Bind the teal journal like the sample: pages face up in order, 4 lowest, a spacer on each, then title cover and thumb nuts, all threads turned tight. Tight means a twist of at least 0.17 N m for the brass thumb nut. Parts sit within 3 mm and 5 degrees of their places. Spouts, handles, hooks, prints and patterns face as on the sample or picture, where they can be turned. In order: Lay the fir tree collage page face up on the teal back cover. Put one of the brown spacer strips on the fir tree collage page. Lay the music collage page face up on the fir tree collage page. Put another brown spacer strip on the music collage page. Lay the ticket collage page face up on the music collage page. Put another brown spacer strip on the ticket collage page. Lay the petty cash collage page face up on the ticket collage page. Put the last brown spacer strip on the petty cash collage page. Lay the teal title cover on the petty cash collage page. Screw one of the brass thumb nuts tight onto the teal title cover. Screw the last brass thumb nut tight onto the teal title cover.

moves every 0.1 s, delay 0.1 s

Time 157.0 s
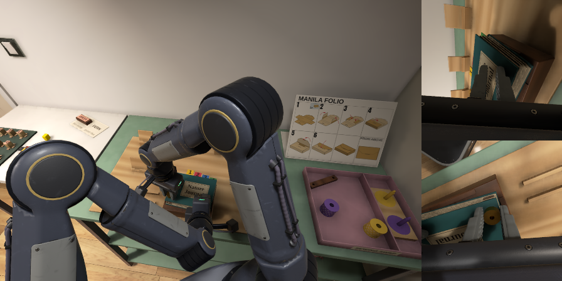C545 R466656340500600501410500544024e512543307 L496653337505555583497583445012e445559295

hold
hold
R501498500500501500500 L500502500
R501494500500502500500 L500500500
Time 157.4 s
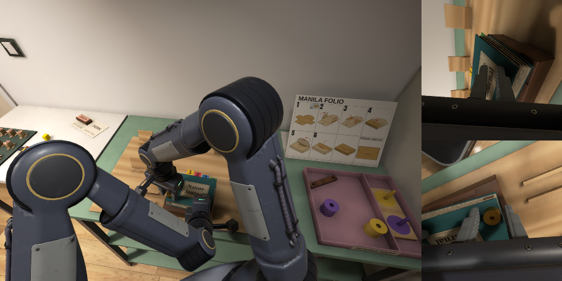C545 R466656340500600501410500544037e512543307 L496653337505555583497583445012e445559295

R502488503500502500500 L500496499
R505478512 L500491497
R507471521 L500485493
R510467529 L499481487
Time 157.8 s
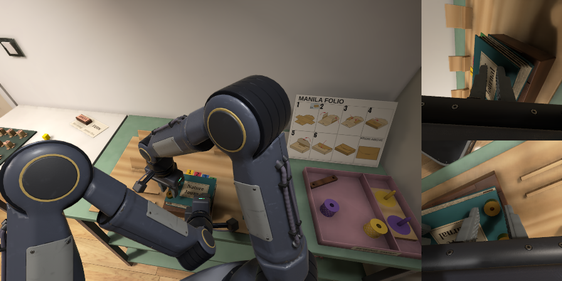C545 R467651342500600501411500546037e515542306 L496651336505556583497583444013e445558293

R510468531 L499480483
R509474526 L499484484
R506483517 L500488489
R503492508
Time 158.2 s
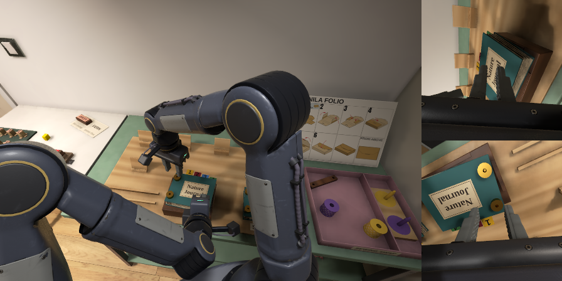C545 R471638354500600500411500546037e520541307 L496644331505556583497583444013e443551286

R500497501
hold
hold
hold
